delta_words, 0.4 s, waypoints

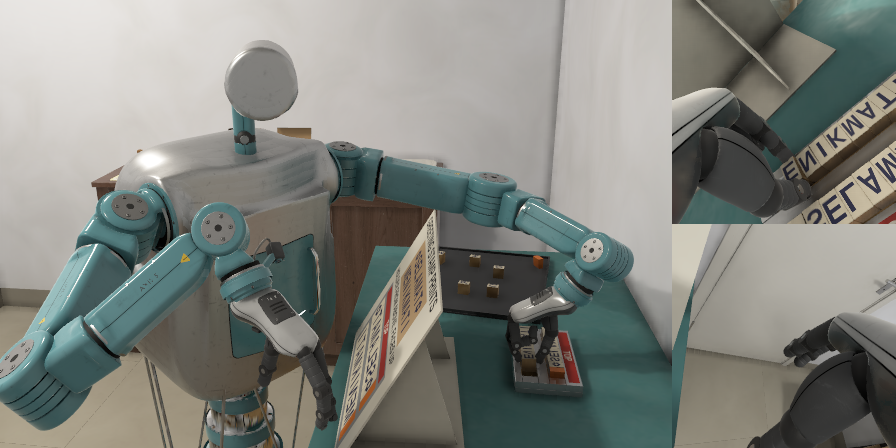R -65 473 732, 0 100 0, 71 0 -71, 96, tips 15 -12 123, 21 106 124, 4 106 125. L 321 609 1048, 1 100 1, 98 -1 -18, 9, tips 16 -31 124, 16 -64 125, 7 -45 63. Base. Camera 650, -1 32 95, 100 3 0

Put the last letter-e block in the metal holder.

R right 0 tipaway 0 L down 2 open 1t500501500i500499500m500500500 B500500500
